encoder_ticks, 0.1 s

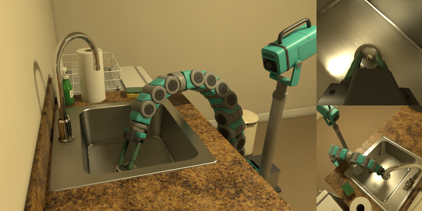R joints -23 3 13 19 -12 21 -25, 617 146 24, 41 33 -85, 64 -77 0, 38. Torso joints 200. Camera 755 1063 705, -26 -87 -42, -96 28 1
1786,2085,2191,2270,1910,2282,1764,38,200

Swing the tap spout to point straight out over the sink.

1776,2086,2188,2256,1916,2298,1764,54,200
